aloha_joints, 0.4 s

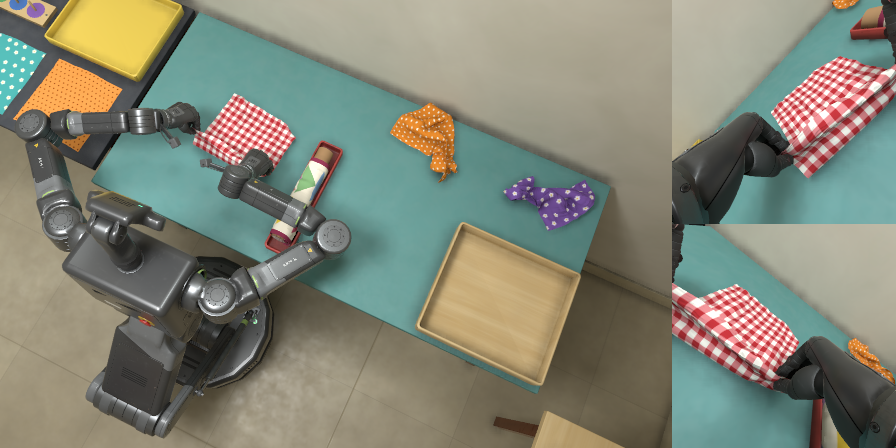R joints 90 37 -80 127 48 -94 87, 465 -85 72, 4 5 -100, 100 -3 4, 0, tips 15 38 126, 22 50 126, 4 48 126, -13 47 122, -28 49 109. L joints 87 53 -75 121 58 -71 53, 503 146 71, 3 -6 -100, -95 31 -4, 0, tips 15 -41 125, 22 -51 126, 4 -47 125, -12 -47 121, -28 -49 109. Torso joints 187. Base. Camera -3 -558 1626, 26 11 -96, 42 -91 1
[1.523, 0.917, -1.314, 2.107, 1.004, -1.235, 0.924, 0.00, 0.015, -0.041, 0.125, 0.022, -0.051, 0.126, 0.004, -0.047, 0.125, -0.012, -0.047, 0.121, -0.028, -0.049, 0.109, 1.577, 0.652, -1.394, 2.219, 0.832, -1.644, 1.520, 0.00, 0.015, 0.038, 0.126, 0.022, 0.050, 0.126, 0.004, 0.048, 0.126, -0.013, 0.047, 0.122, -0.028, 0.049, 0.109, 0.187, 0.000, 0.000, 0.000]

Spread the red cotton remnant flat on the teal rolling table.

[1.523, 0.851, -1.318, 1.980, 1.034, -1.213, 0.850, 0.00, 0.016, -0.053, 0.121, 0.021, -0.043, 0.123, 0.005, -0.044, 0.124, -0.012, -0.046, 0.121, -0.028, -0.049, 0.109, 1.563, 0.656, -1.390, 2.128, 0.837, -1.590, 1.458, 0.00, 0.016, 0.056, 0.120, 0.020, 0.040, 0.122, 0.004, 0.044, 0.124, -0.013, 0.047, 0.122, -0.028, 0.049, 0.109, 0.187, 0.000, 0.000, 0.000]
